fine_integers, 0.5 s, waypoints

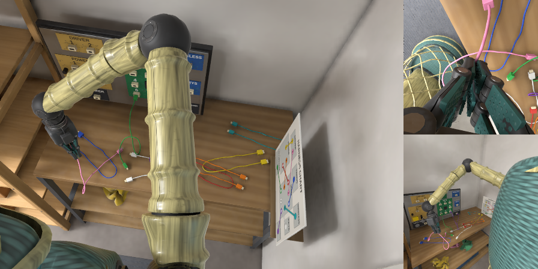R 618 60 946, -19 -8 -98, 48 -88 -3, 3. Camera 33 -214 1954, 49 -17 -85, -21 -98 8
61818,5986,94597,30018,7709,-3178,277

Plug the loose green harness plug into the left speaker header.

66129,12172,91361,26367,14940,-2692,0
